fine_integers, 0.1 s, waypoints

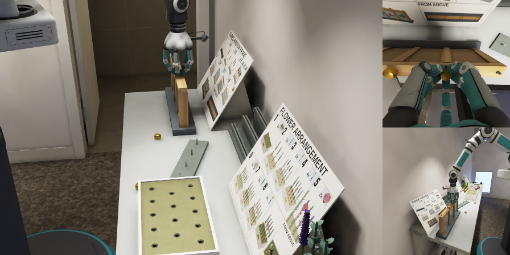R 614 37 200, 0 0 -100, -96 -28 0, 19, tips 0 -18 147, 16 -6 147, 10 14 147, -11 14 147, -17 -6 147. Base. Camera -77 -1439 784, 40 80 -45, 89 -45 -2
61384,3712,19972,25172,-18793,-25,1925,0,-1806,14658,1637,-579,14659,1028,1361,14651,-1059,1426,14651,-1668,-595,14672,0,0,0

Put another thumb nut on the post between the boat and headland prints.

61413,3700,19971,25224,-18715,-29,460,0,-1305,14358,941,-378,14260,531,763,14252,-657,925,14351,-964,-394,14271,-24,21,1
